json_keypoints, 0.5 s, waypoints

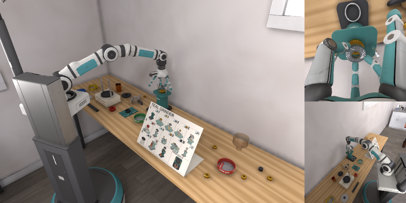R 628 -457 217, 0 0 -100, 100 -4 0, 45, tips 0 -30 146, 97 -31 142, 19 25 146, -17 24 146, -89 -28 145. Base. Camera -813 -1011 983, 79 35 -51, 39 -92 -4
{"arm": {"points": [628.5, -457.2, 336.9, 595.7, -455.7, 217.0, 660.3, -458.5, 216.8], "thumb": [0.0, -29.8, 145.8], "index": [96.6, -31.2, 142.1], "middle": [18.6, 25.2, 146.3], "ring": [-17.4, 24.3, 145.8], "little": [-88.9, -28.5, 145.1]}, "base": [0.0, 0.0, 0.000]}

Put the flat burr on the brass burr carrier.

{"arm": {"points": [629.2, -458.5, 331.7, 604.4, -457.8, 211.7, 654.1, -460.4, 211.7], "thumb": [0.0, -17.6, 141.1], "index": [96.3, -31.1, 142.3], "middle": [10.8, 15.2, 141.8], "ring": [-11.0, 15.8, 141.9], "little": [-89.0, -28.5, 145.0]}, "base": [-0.2, -0.1, 0.000]}
